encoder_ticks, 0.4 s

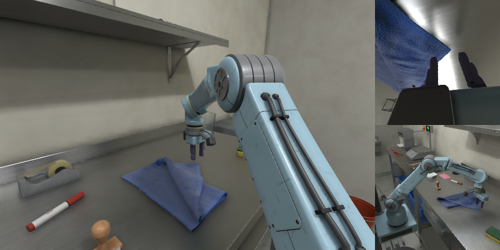R joints 33 38 0 73 -23 81 -55, 558 -332 46, 0 0 -100, -3 -100 0, 38. Torso joints 413. Camera 147 168 329, 65 -72 -24, -75 -67 1
2429,2485,2044,2875,1783,2975,1418,38,413

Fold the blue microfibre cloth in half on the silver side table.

2428,2502,2038,2894,1807,2931,1463,38,413
